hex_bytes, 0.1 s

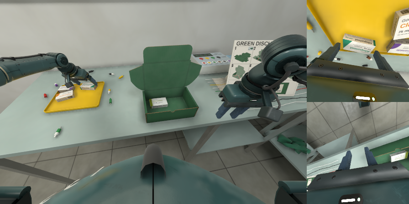R 253 293 224, 0 100 10, -100 0 1, 40. L -417 398 550, 4 90 43, -100 1 7, 102. Base. Head 0 46. Camera 440, 0 72 70, 100 0 0

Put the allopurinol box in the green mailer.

800800800800800800A2F80680181A8008008001AB800800800800800
